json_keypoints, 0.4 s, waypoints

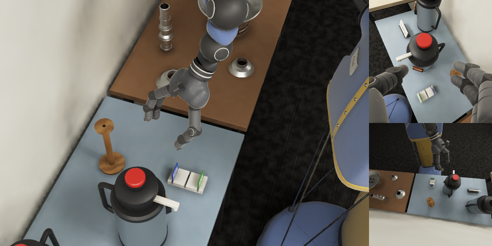R 622 100 440, 43 31 -85, 70 -71 10, 85, tips 0 -55 177, 15 53 178, -15 53 178. Base. Camera 516 873 1500, 5 -60 -80, -100 -8 0
{"arm": {"points": [570.2, 63.3, 541.2, 585.6, 137.4, 434.4, 659.0, 63.3, 444.9], "thumb": [0.0, -54.7, 176.7], "index": [15.2, 52.6, 177.9], "middle": [-15.2, 52.6, 177.9]}, "base": [0.0, 0.0, 0.000]}

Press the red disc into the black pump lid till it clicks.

{"arm": {"points": [569.9, 64.4, 539.9, 584.8, 138.5, 432.8, 658.6, 64.0, 443.4], "thumb": [0.0, -54.9, 176.7], "index": [15.2, 53.4, 178.0], "middle": [-15.2, 53.0, 177.9]}}
